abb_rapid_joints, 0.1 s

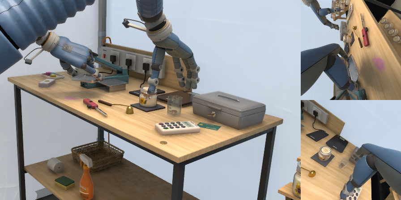R joints 129 17 43 85 97 44 -116, 831 -123 143, 0 0 -100, 100 0 0, 154, tips 26 -17 196, 37 167 199, 7 168 200, -22 168 194. L joints 139 44 21 110 9 13 -126, 793 360 96, 68 29 -67, -40 92 -1, 77, tips 26 -5 198, 27 -145 200, 11 -72 101, -18 -69 90. Torso joints 179. Camera -172 -1029 459, 68 68 -27, 72 -70 5
T_ROB_R: MoveAbsJ [128.7,17.0,43.2,84.8,97.2,44.0,-115.8], vmax, fine, tool0;
T_ROB_R: g_MoveTo 153.6;
T_ROB_R: Set_thumb [26.3,-17.3,196.4];
T_ROB_R: Set_index [37.1,167.0,198.5];
T_ROB_R: Set_middle [7.0,167.9,199.6];
T_ROB_R: Set_ring [-22.1,168.4,193.7];
T_ROB_L: MoveAbsJ [138.8,44.4,20.6,110.4,9.3,12.9,-126.5], vmax, fine, tool0;
T_ROB_L: g_MoveTo 77.3;
T_ROB_L: Set_thumb [26.4,-5.1,198.1];
T_ROB_L: Set_index [27.0,-145.1,200.1];
T_ROB_L: Set_middle [10.7,-71.6,101.0];
T_ROB_L: Set_ring [-18.4,-68.5,90.0];
Set_torso [179.0];

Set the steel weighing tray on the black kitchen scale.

T_ROB_R: MoveAbsJ [128.7,17.0,43.3,84.8,97.2,44.1,-115.8], vmax, fine, tool0;
T_ROB_L: MoveAbsJ [136.5,37.8,23.8,104.7,10.8,9.6,-124.1], vmax, fine, tool0;
T_ROB_L: g_MoveTo 62.5;
T_ROB_L: Set_thumb [25.4,-21.1,199.1];
T_ROB_L: Set_index [27.8,-129.0,201.0];
T_ROB_L: Set_middle [10.7,-71.7,101.8];
T_ROB_L: Set_ring [-18.4,-68.6,89.9];
